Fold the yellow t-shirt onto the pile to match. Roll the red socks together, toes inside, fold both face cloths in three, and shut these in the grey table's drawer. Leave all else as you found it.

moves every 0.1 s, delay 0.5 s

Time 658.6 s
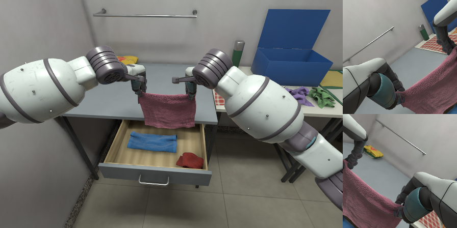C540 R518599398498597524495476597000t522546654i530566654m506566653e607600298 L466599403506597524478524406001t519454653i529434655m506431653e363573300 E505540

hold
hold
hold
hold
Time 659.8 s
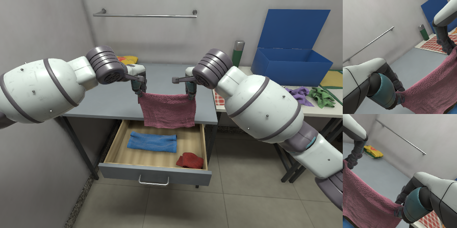C540 R518599398498597524495476597000t522546654i530566654m506566653e607600298 L466599403506597524478524406001t519454653i529434655m506431653e363573300 E505540

hold
hold
B495500500
B482500500
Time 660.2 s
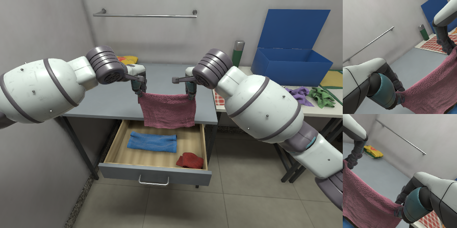C540 R518599398498597524495476597000t522546654i530566654m506566653e607600298 L466599403506597524478524406001t519454653i529434656m506431653e363573300 E505540

B466500500
R500496495 B454501500
B451501501
B459501501
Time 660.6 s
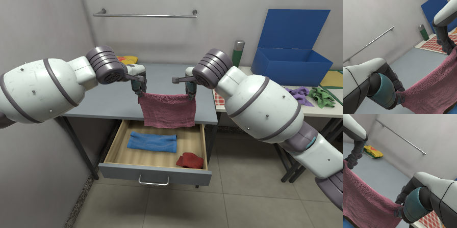C540 R518599398498597524495476597000t522546654i530566654m506566653e607600298 L466599403506597524478524406001t519454653i529434655m506431653e363573300 E505540

B476500500
hold
hold
hold
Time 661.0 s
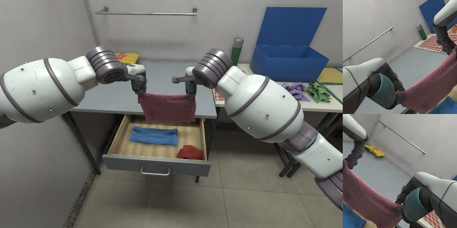C540 R518599398498597524495476597000t522546654i530566654m506566653e607600301 L466599403506597523478524405001t519454653i529434655m506431653e363573303 E505540

hold
hold
hold
hold
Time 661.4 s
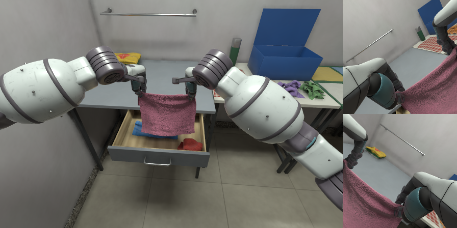C540 R518599399498597525495475597000t522546654i530566654m506566653e607600299 L466599403506597524478525406001t519454653i529434656m506431653e363573301 E505540

hold
hold
hold
hold
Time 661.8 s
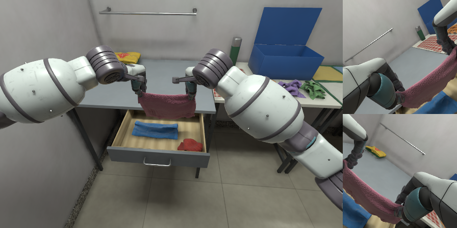C540 R518599399498597524495476597000t522546654i530566654m506566653e607600299 L466599403506597524478525406001t519454653i529434656m506431653e363573301 E505540

hold
hold
R496501501 L496501501
R492501501 L492501501
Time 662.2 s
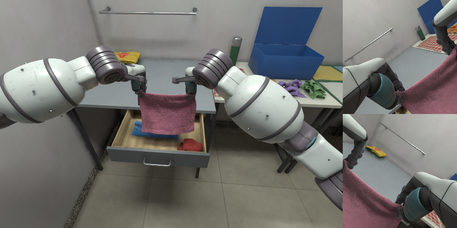C540 R518599398498597524495476597000t522546654i530566654m506566653e607600298 L466599403506597524478524406001t519454653i529434656m506431653e363573300 E505540

R489501501499500500500 L489501501499500500500
R488501501 L488502501
R487502501499500500500 L487503501499500500500
R486504502499500500500 L485504501498500501500
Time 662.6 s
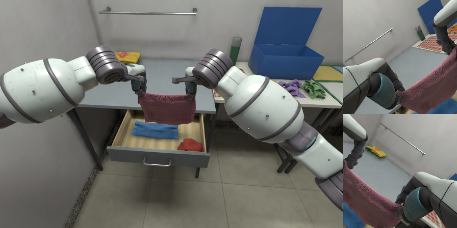C540 R518599398498597524495476597000t522546654i530566654m506566653e607600298 L466599403506597524478524406001t519454653i529434656m506431653e363573300 E505540

R484505502498500500500 L484504501
R483506502498500499500 L483506502498500501500
R483508501498500499500 L482509501
R483510500 L483509501498500500500
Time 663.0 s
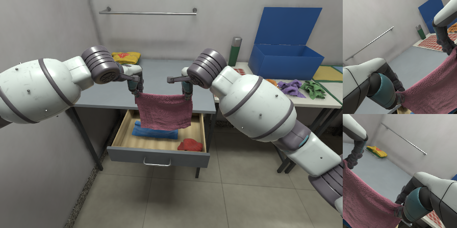C540 R513600399498597523495477597000t522546654i530566654m506566653e604600300 L461600404506597523478524405001t519454653i529434655m506431653e361572298 E505540

R484512500498500500500e489501504 L484510500498500501500
R487512500498500500500 L486511500498500501500
R489511500497500500500 L489512500498500501500
R491513499497500500500 L491513500497500501500
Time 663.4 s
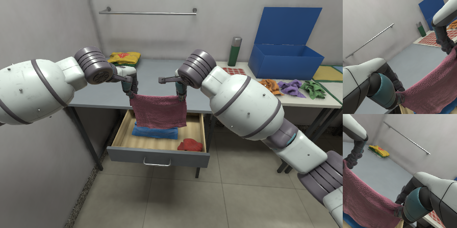C540 R507602400499598521495479598000t522546654i530566654m506566653e598601303 L455602404505598521478521405001t519454653i529434655m506431653e358572296 E505540

R493513500497500500500 L493513500497500501500
R495514499497500500500 L494515499497500501500e498499499
R496514498 L496515498497500500500
R497514498498500500500 L496513498497500500500
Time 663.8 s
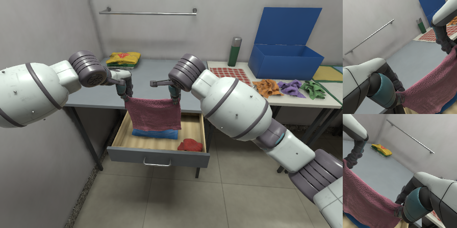C540 R501607400499598519495481598000t522546654i530566654m506566653e594602304 L449607404504598518478519404001t519454653i529434655m506431653e356572293 E505540

R498512499498500500500 L497511498
R499511499498500499500 L498511499498500501500
R499509499498500499500 L499510499
R500508499 L500508499
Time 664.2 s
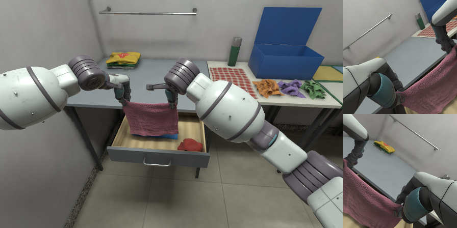C540 R498612399499599514495486599000t522546654i530566654m506566653e590603305 L446612403503599514477515404001t519454654i529434655m506431653e355572292 E505540

R500505499 L500505499i500519492
L500502499499500500500
hold
hold
